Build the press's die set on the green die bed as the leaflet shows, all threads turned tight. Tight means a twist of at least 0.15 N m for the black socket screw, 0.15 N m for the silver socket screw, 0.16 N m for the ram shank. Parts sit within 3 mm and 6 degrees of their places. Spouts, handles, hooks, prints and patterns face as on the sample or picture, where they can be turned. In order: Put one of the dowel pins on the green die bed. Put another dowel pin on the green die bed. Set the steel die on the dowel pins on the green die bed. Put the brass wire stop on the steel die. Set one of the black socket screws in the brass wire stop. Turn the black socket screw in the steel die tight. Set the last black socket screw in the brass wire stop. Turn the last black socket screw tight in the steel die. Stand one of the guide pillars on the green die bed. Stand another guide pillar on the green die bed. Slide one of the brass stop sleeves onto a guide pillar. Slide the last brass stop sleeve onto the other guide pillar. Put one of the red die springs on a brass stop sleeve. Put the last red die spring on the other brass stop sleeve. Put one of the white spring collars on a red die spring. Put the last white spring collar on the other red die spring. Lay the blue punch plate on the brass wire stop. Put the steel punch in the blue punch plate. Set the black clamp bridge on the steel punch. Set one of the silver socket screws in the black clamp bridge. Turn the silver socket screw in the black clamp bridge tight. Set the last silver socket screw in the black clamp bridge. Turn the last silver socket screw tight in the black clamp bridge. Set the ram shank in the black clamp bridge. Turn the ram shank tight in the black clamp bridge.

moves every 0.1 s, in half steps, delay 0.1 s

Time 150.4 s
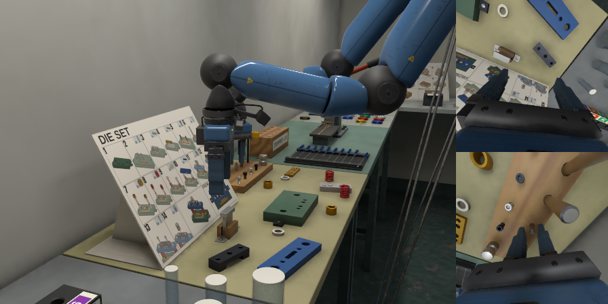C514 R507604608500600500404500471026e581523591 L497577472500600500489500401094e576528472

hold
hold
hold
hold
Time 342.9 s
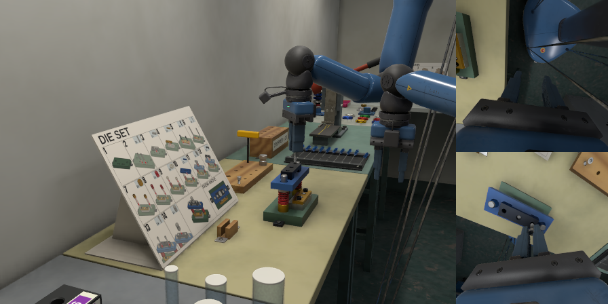C514 R546575539500600500476500597011e616537572 L597585507500600500592500460044e640529439

R500518500
R498524501
R498526501
R500524500
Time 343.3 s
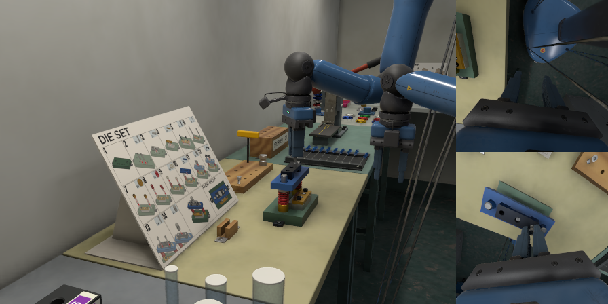C514 R546580540500600500476500597011e617537573 L597585507500600500592500460044e640529439

R501514502
hold
R500504500
hold
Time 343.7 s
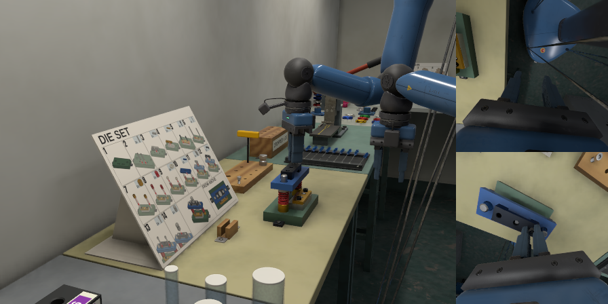C514 R545583540500600500476500597011e617537573 L597585507500600500592500460044e640529439

R500504500500508500500
R500504500500546500500
R500504500500588500500
R500504500500606500500
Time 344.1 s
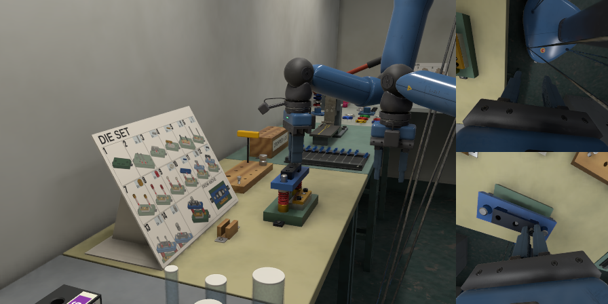C514 R545583540500600500491500600011e617537573 L597585507500600500592500460044e640529439

R500504500500610500500
R501504502500612500500
R501504502500612500500
R501504502500612500500
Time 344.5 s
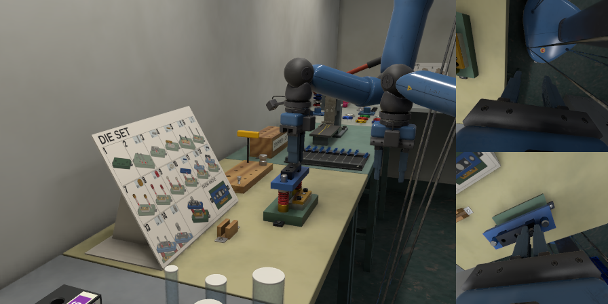C514 R545583539500600500567500574011e617537573 L597585507500600500592500460044e640529439

R501504502500610500500
R501502502500610500500
R501502502500612500500
R501502502500610500500
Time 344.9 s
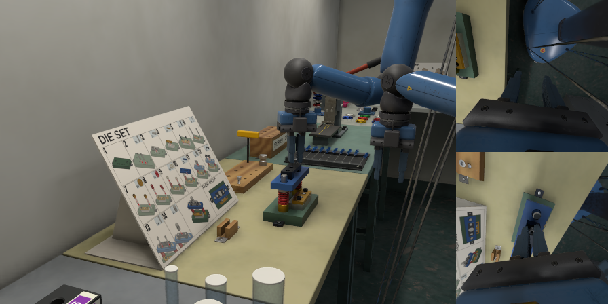C514 R545583539500600500600500499011e617537573 L597585507500600500592500460044e640530439

R501502502500610500500
R503502501498610501500
R503502501498612501500
R503502501499612498500
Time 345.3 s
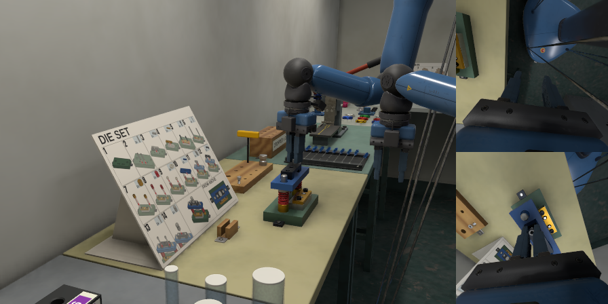C514 R545583539499600500566501425011e617537573 L597585507500600500592500460044e639529439

R503502501499610498500
R503502501499610498500
R503502501499610498500
R503502501499610498500
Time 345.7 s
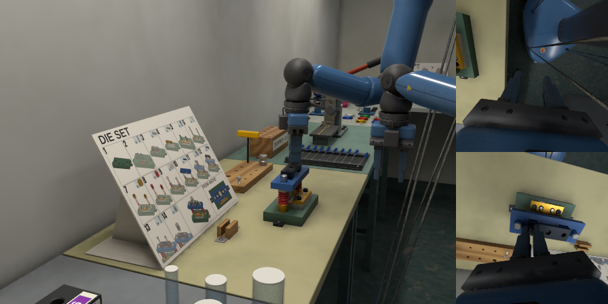C514 R545583540499600500488500401011e617537573 L597585507500600500592500460044e640529439

R503502501500610500500
R503502501500610500500
R503502501499610498500
R502502499499610498500
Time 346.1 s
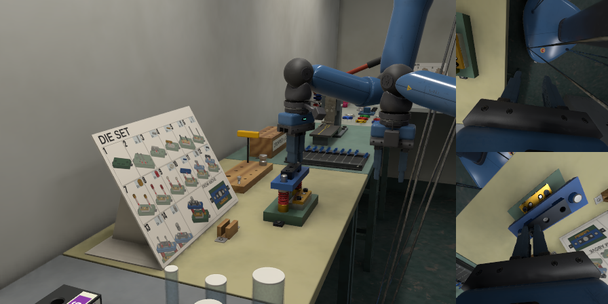C514 R545583540499600500418500443011e617537573 L597585507500600500592500460044e640529439

R502502499500610500500
R502502499500610500500
R502502499498612501500
R502502499500612500500
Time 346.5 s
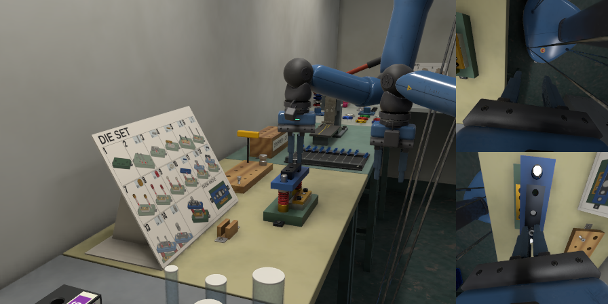C514 R545583540500600500403500523011e617537573 L597585507500600500592500460044e640529439

R502502499500602500500
R500502500500562500500
R500502500500522500500
hold
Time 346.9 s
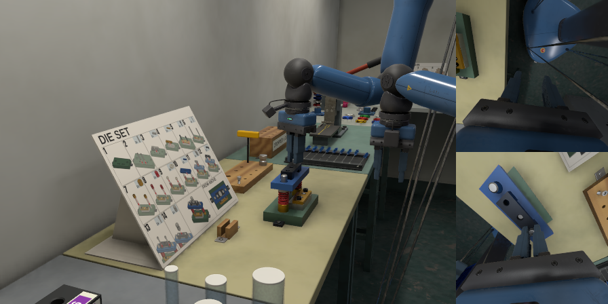C514 R545583540500600500440500580011e617537573 L597585507500600500592500460044e640529439

hold
R500502500500486500510
R500502500500468500507
R500502500500434500500
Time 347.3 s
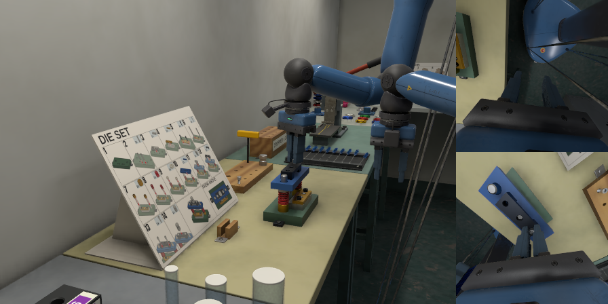C514 R545583540500600500438500579011e617537573 L597585507500600500592500460044e640529439

R500502500500400500500
R500502500500384500500
R500500500500384500500
R502500499500386500500
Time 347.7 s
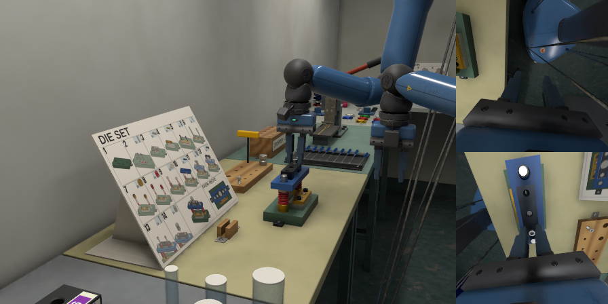C514 R545583540500600500403500523018e617537573 L597585507500600500592500460044e640530439

R502500499500386500500
R500498500500384500500
R500498500500384500500
R500500500500384500500
